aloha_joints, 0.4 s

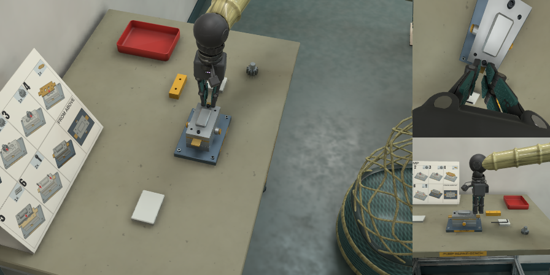R joints 116 18 63 81 117 78 -22, 834 10 97, 1 -1 -100, 97 -24 1, 14. Torso joints 506. Camera 931 1039 1132, -6 -65 -76, -100 8 0
[2.030, 0.318, 1.108, 1.419, 2.047, 1.361, -0.375, 0.13, 0.506]

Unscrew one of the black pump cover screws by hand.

[2.104, 0.276, 1.003, 1.446, 2.145, 1.288, 0.445, 0.13, 0.506]
